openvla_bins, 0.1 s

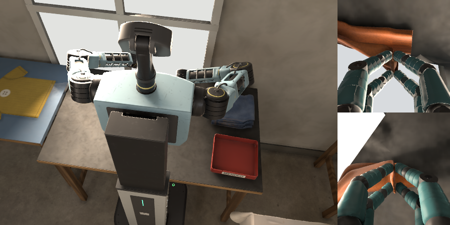R 94 -132 1595, 13 17 98, 55 81 -21, 0, tips 19 -7 132, 19 8 133, -19 9 132, -19 -7 132. L -121 -225 1654, 21 20 96, -98 4 21, 0, tips 19 6 132, 19 -9 132, -19 -8 132, -19 8 132. Base. Camera 2048, 2 -57 -82

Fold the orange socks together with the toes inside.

128 131 131 124 125 127 0 128 128 128 128 128 128 128 128 128 128 128 128 128 130 131 124 124 128 0 128 128 128 128 128 128 128 128 128 128 128 128 128 128 128
